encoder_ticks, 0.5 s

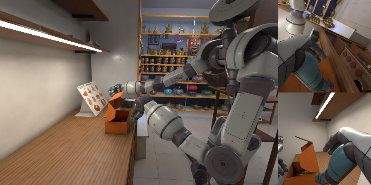R joints 60 31 -16 33 118 -102 -62, 749 -349 1013, -27 81 -52, 52 58 63, 71, tips 22 12 153, 30 103 155, 6 104 155. L joints 33 22 -42 111 52 -59 -59, 576 -101 913, 48 -22 -85, 15 97 -17, 69, tips 21 -14 154, 30 -103 154, 6 -102 155. Torso joints 554. Base. Camera 528 796 1316, 1 -98 -22, -100 -2 3
2732,2396,1868,2421,3395,888,1343,71,22,12,153,30,103,155,6,104,155,2427,2304,1569,3312,2645,1377,1382,69,21,-14,154,30,-103,154,6,-102,155,554,0,0,2048

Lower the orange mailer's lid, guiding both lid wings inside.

2726,2396,1868,2432,3396,894,1357,71,22,12,153,29,103,155,6,103,155,2402,2388,1726,3311,2999,1359,1333,69,21,-13,154,30,-103,154,6,-103,155,555,0,0,2048
